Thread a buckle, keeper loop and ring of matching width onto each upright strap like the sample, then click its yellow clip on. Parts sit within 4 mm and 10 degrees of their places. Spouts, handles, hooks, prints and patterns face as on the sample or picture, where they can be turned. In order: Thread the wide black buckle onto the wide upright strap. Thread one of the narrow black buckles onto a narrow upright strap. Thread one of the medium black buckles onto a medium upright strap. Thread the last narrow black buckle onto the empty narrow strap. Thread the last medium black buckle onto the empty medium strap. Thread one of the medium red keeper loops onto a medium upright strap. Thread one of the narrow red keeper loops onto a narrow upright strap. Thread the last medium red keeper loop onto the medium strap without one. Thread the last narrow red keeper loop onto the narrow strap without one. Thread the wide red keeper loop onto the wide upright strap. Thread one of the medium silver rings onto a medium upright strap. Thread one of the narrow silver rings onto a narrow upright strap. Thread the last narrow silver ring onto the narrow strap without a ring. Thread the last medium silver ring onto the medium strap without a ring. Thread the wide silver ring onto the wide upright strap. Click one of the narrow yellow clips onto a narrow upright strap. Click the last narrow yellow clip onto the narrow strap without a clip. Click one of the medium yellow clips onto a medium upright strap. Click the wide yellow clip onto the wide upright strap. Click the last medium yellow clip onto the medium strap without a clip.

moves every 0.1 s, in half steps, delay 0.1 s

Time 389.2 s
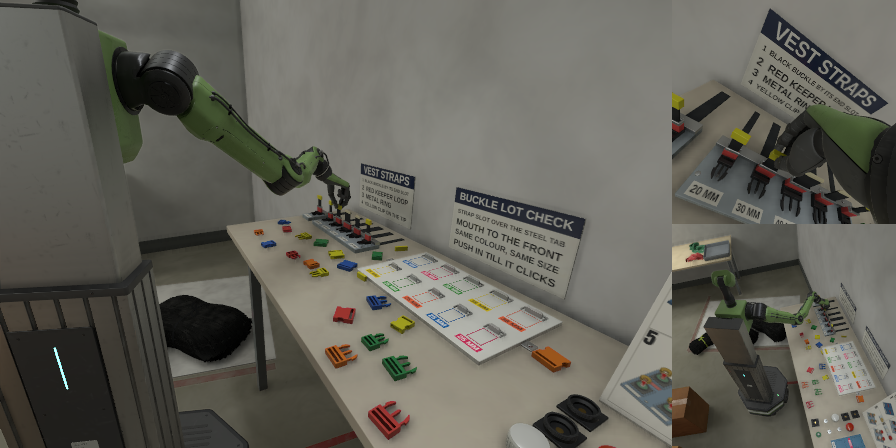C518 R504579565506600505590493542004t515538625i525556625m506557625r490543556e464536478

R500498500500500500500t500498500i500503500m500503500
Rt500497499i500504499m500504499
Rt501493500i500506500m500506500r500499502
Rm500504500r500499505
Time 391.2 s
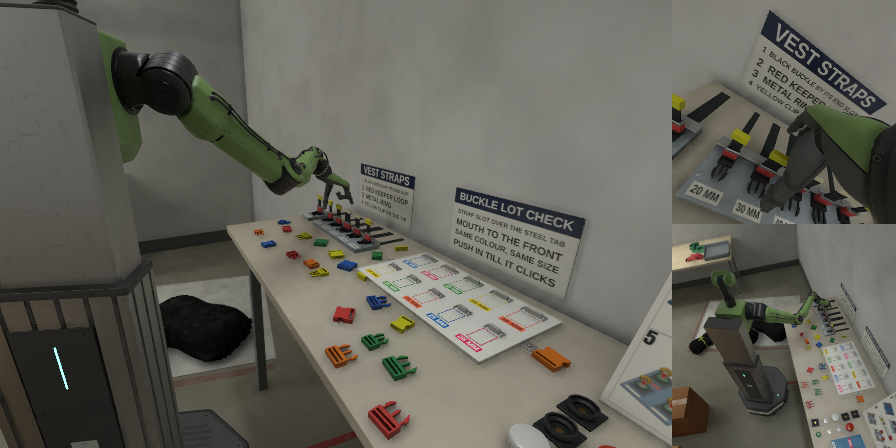C518 R504578565506600505590492542070t515489623i516604624m506543575r490540566e465535478

R462456531496484500500t500512500i500487500
R446470543494474501500
R440486549493472504500t500503500
R448496540495478503500t500508500i500492500m500500498r500500499
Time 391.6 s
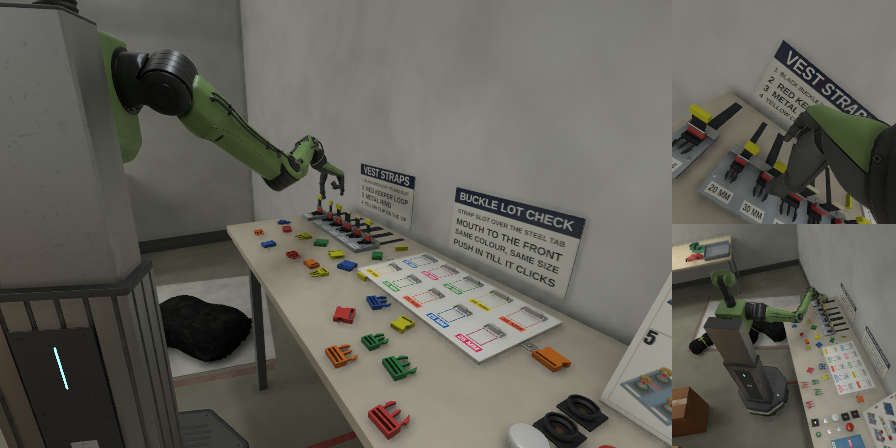C518 R497570570506600502584493553043t515506624i516586625m506543575r490540566e462534483

R466498526498484501500t500503500i500498500m500500499r500501500
R484498513500492500500t500506500i500493500
Rt500499500i500502500m500500501r500500501
Rt500499500
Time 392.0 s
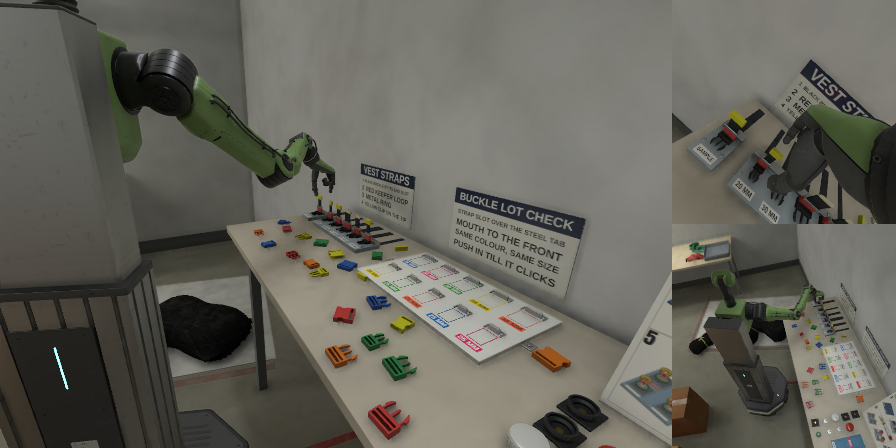C518 R489569576505600500577496564036t515511624i516581625m506543574r490541566e457533487

R498502501500500500500
hold
hold
hold
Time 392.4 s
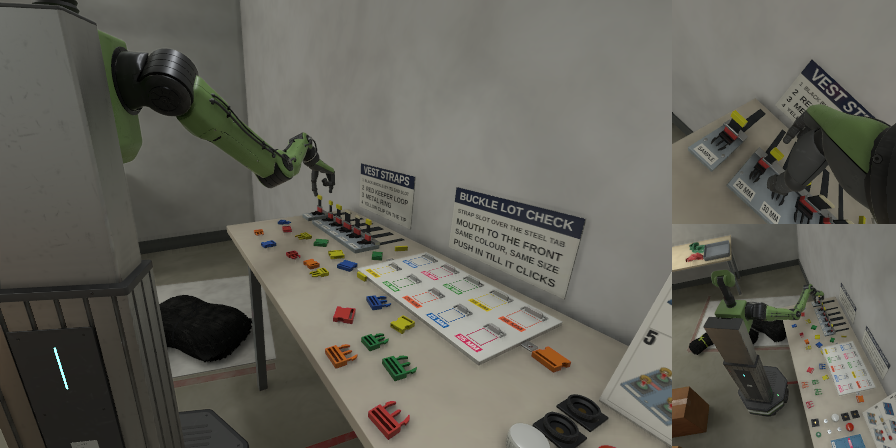C518 R489569577505600500577496564037t515510624i516582625m506543574r490540566e457533487

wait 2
B500500497
B502500487
B504500472
B506500457
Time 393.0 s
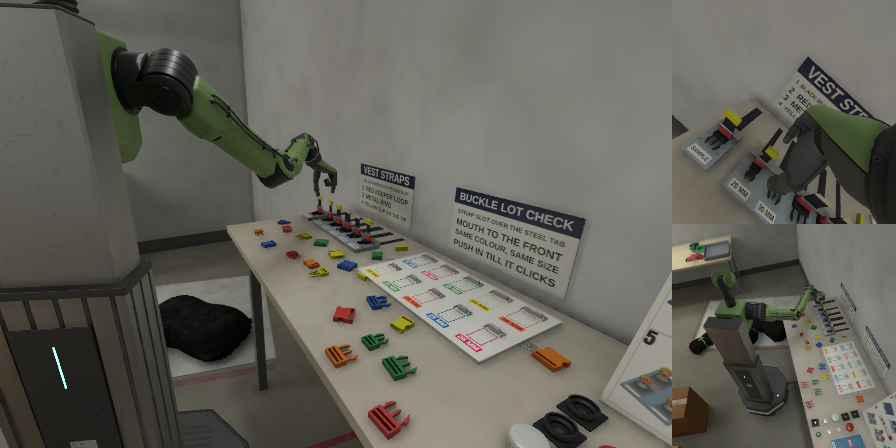C518 R492569574505600500579496562037t515510624i516582625m506543574r490540566e458533487

R502502499 B507500445
R504500498 B509499436
B509499430
R500500500 B509499429
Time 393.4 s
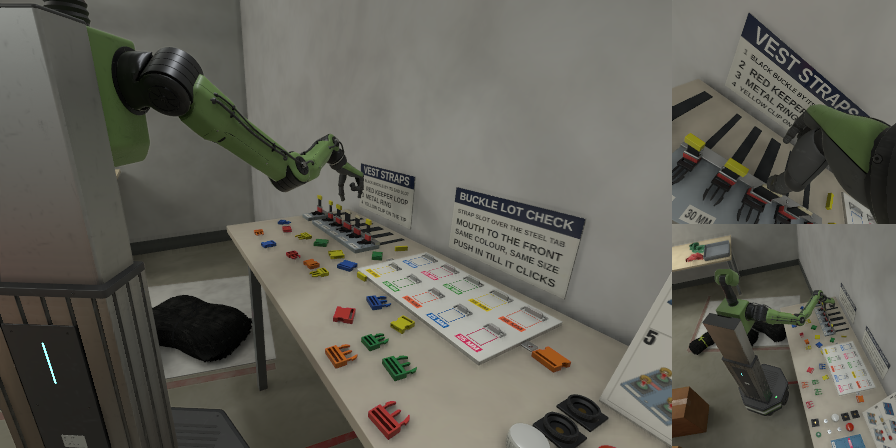C518 R520569554505600499588496547037t515510624i516582625m506543574r490540566e469533476

B509499431
B509499435
B508500441
B507500451
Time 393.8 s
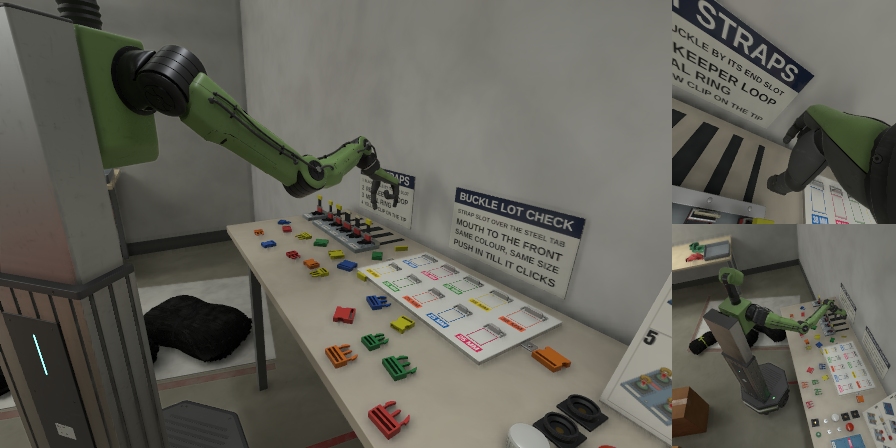C518 R547569525505600498596496527037t515510624i516582625m506543574r490540566e481533459

R498498501 B505500463
B503500477
hold
R496498502
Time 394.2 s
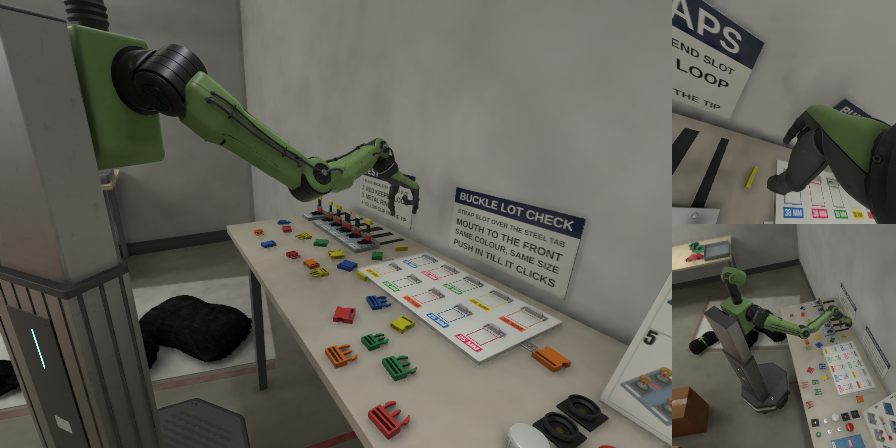C518 R557569510504600498598496518037t515510624i516582625m506543574r490540566e486533448

hold
hold
hold
R500502500
R500514500500500500500
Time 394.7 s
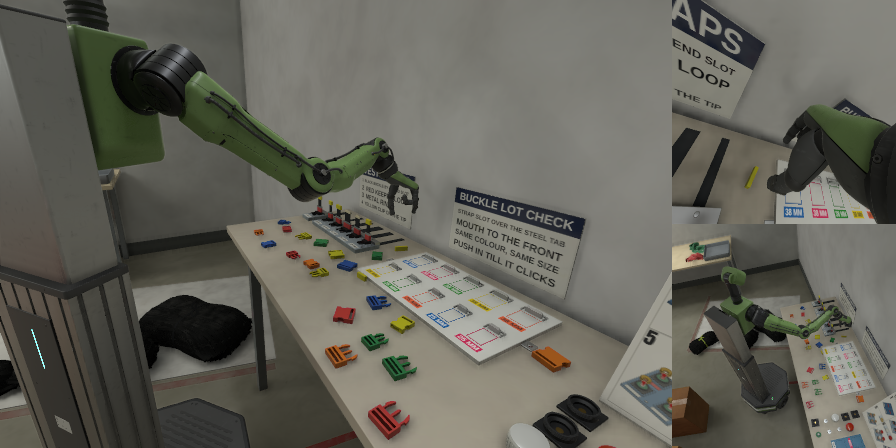C518 R557569511504600498598496518037t515510624i516582625m506543574r490540566e486533448

R500530500501500502500
R500550500504502503500
R502568499506504504500
R502576499506502504500
